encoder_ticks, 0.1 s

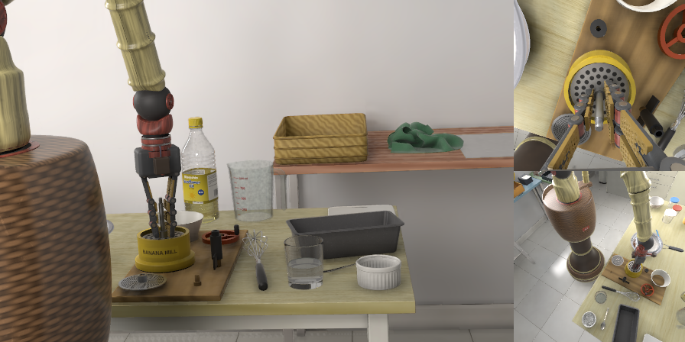R joints -11 56 14 86 1 24 142, 635 123 98, -1 0 -100, 74 -67 -1, 16. Torso joints 400. Base. Camera -828 -961 595, 85 49 -21, 49 -87 -6
1921,2687,2209,3028,2060,2318,3666,16,400,0,0,2048

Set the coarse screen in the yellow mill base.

1921,2688,2209,3028,2059,2318,3667,34,400,0,0,2048
